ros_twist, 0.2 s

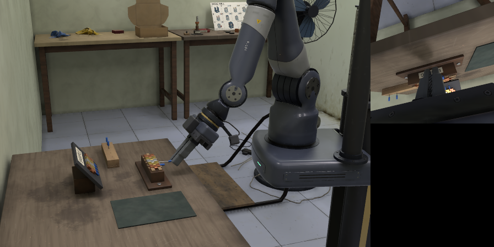R 420 187 41, 66 16 -73, -24 97 0, 4. Camera 454 1231 490, -5 -95 -32, -100 6 0

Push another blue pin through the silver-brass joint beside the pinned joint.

twist: {linear: {x: 0.014, y: 0.005, z: 0.001}, angular: {x: 0.00, y: 0.00, z: 0.00}}
gripper: {position: 0.002}
